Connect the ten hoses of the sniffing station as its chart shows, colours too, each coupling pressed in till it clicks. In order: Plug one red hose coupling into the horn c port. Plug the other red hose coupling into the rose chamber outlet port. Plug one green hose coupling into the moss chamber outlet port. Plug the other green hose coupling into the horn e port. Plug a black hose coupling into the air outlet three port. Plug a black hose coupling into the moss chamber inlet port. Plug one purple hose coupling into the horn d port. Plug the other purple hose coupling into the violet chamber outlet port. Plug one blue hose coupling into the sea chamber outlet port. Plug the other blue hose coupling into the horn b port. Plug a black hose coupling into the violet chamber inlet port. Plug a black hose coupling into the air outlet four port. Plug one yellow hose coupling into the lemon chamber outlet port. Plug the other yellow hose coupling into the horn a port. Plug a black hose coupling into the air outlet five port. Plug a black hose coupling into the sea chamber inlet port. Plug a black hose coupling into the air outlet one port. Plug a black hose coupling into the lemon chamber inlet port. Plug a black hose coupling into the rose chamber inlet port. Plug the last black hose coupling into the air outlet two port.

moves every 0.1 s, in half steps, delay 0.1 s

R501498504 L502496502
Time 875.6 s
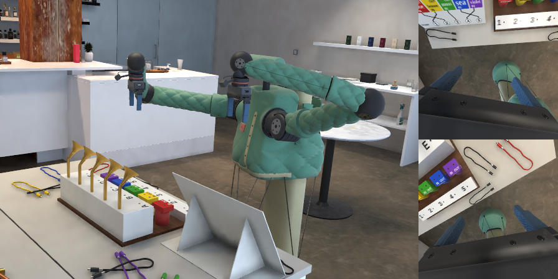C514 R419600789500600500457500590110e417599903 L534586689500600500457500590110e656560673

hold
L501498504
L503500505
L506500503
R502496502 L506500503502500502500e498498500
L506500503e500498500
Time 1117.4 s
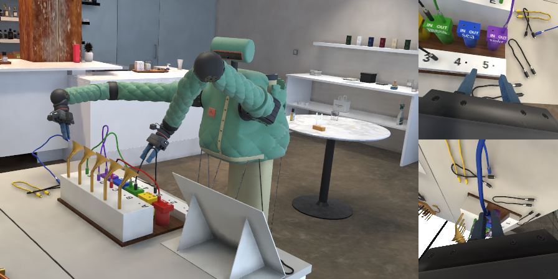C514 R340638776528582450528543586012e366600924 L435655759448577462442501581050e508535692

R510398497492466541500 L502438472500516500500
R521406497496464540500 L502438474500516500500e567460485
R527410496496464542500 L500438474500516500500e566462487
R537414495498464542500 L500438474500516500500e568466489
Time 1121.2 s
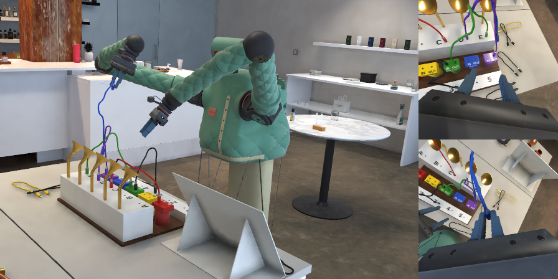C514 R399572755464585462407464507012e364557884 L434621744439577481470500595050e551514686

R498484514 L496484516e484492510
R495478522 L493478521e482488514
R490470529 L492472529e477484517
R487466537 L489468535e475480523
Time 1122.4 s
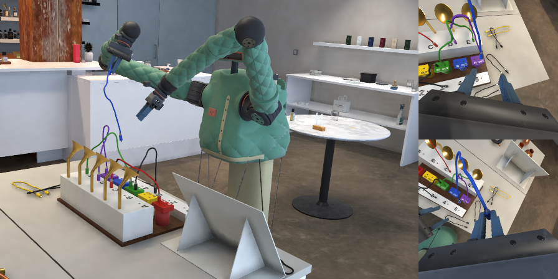C514 R391557772464585462407464507012e366555900 L427606760439577481470500595050e543501699

L501494506e488504500
Le492506497
R504496501
hold
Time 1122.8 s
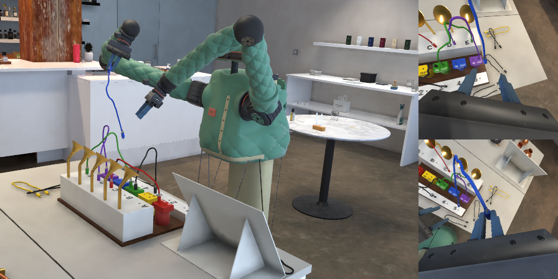C514 R391556773464585462407464507012e366555902 L426605762439577481470500595050e542500700

hold
hold
L502498500
hold
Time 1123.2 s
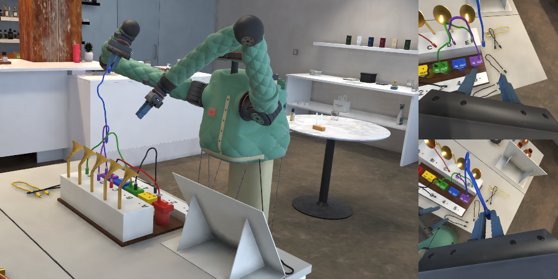C514 R391555773464585462407464507012e367555902 L426605762439577481470500595050e542500700

hold
hold
hold
hold
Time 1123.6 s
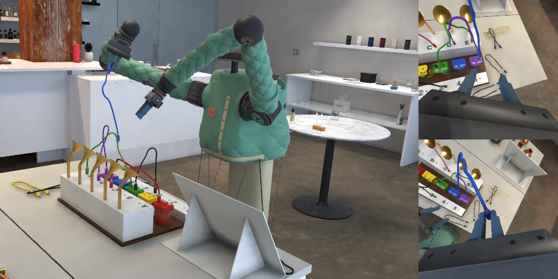C514 R391556773464585462407464507012e366555902 L426605762439577481470500595050e542500700

hold
hold
hold
hold
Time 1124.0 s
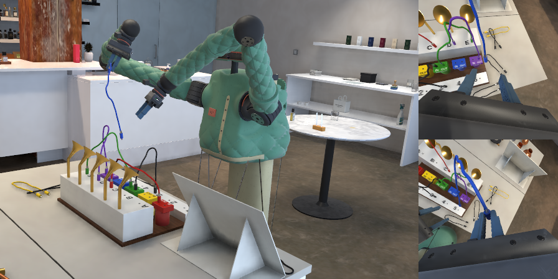C514 R391555773464585462407464507012e366555902 L426605762439577481470500595050e542500700

hold
hold
hold
hold
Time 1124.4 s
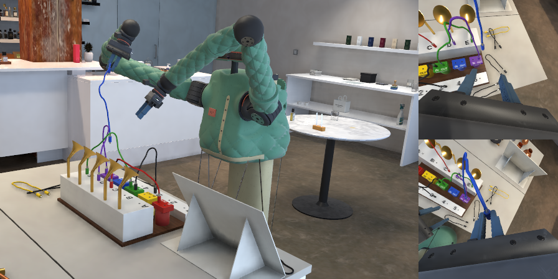C514 R391555773464585462407464507012e366555902 L426605762439577481470500595050e542500700

hold
hold
hold
hold
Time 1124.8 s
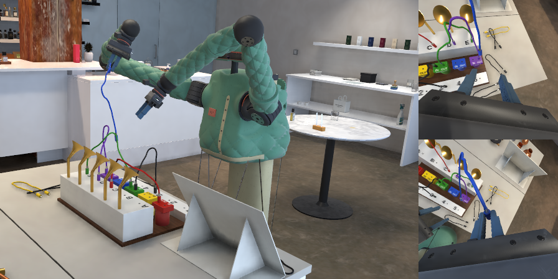C514 R391555773464585462407464507012e367555902 L426605762439577481470500595050e542500700

hold
hold
hold
hold
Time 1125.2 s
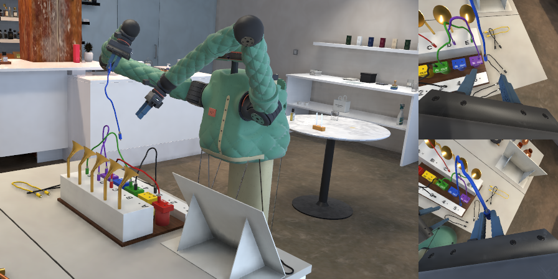C514 R391555773464585462407464507012e367555902 L426605762439577481470500595050e542500700

hold
hold
hold
hold
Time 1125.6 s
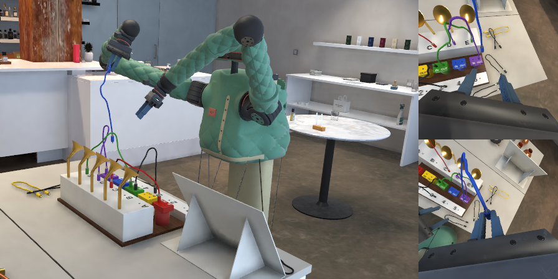C514 R391555773464585462407464507012e367555902 L426605762439577481470500595050e542500700

hold
hold
hold
hold
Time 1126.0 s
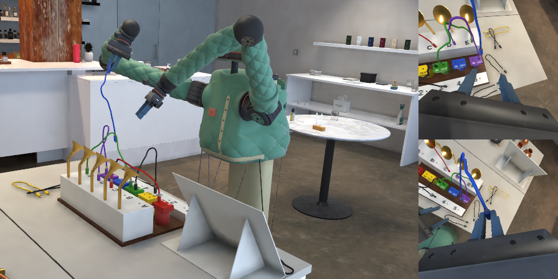C514 R391555773464585462407464507012e367555902 L426605762439577481470500595050e542500700

hold
hold
hold
hold
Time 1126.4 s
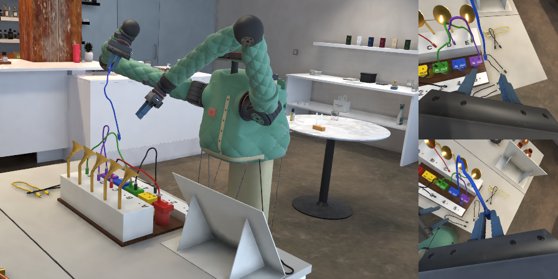C514 R391555773464585462407464507012e367555902 L426605762439577481470500595050e542500700

hold
hold
hold
hold
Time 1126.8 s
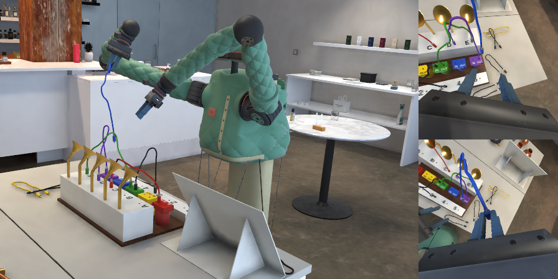C514 R391555773464585462407464507012e366555902 L426605762439577481470500595050e542500700

hold
hold
hold
hold
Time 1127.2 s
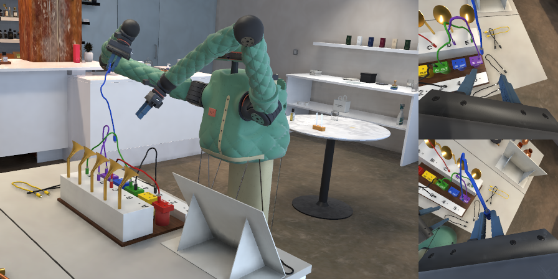C514 R391555773464585462407464507012e366555902 L426605762439577481470500595050e542500700

hold
hold
hold
hold
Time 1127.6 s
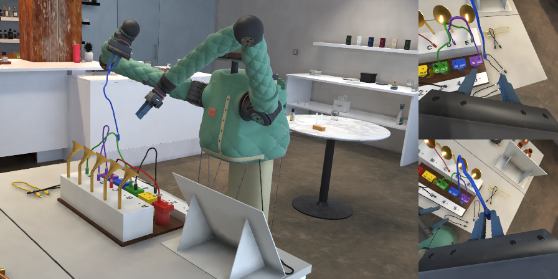C514 R391555773464585462407464507012e367555902 L426605762439577481470500595050e542500700

hold
hold
hold
hold
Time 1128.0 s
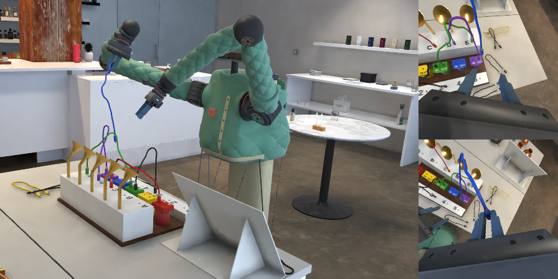C514 R391555773464585462407464507012e367555902 L426605762439577481470500595050e542500700

hold
hold
hold
hold
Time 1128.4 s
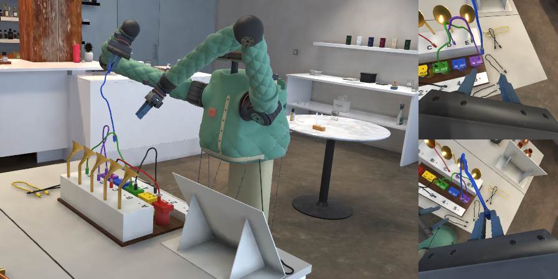C514 R391555773464585462407464507012e367555902 L426605762439577481470500595050e542500700

hold
hold
hold
hold
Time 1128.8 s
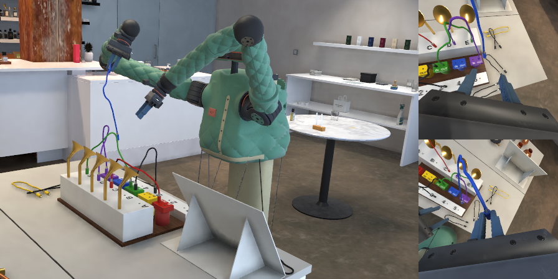C514 R391555773464585462407464507012e367555902 L426605762439577481470500595050e542500700

hold
hold
hold
hold
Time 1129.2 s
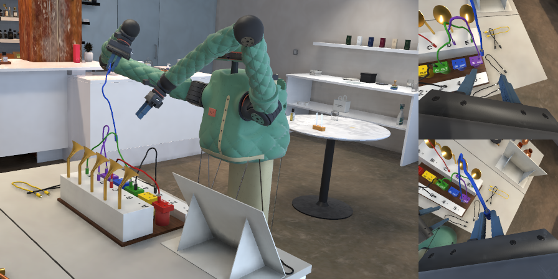C514 R391555773464585462407464507012e367555902 L426605762439577481470500595050e542500700

hold
hold
hold
hold
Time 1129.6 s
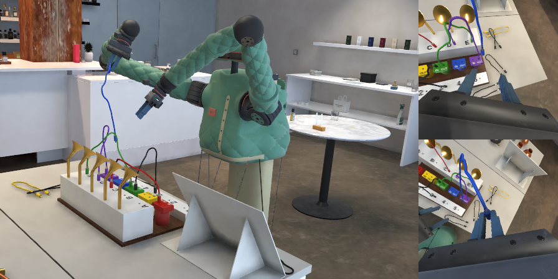C514 R391555773464585462407464507012e366555902 L426605762439577481470500595050e542500700

hold
hold
hold
hold
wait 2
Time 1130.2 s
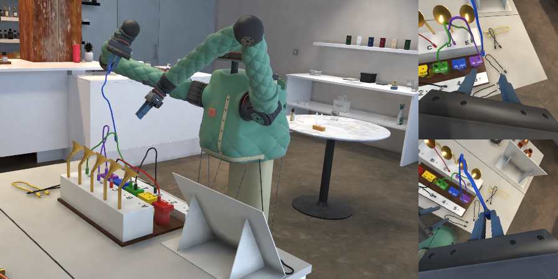C514 R391555773464585462407464507012e367555902 L426605762439577481470500595050e542500700

hold
hold
hold
hold
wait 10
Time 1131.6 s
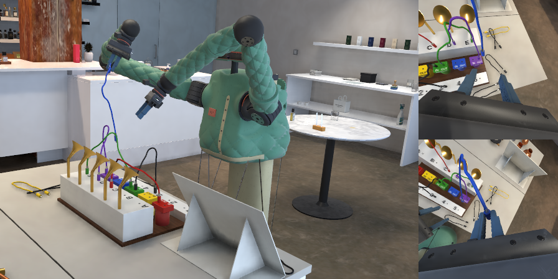C514 R391555773464585462407464507012e366555902 L426605762439577481470500595050e542500700

hold
hold
hold
hold
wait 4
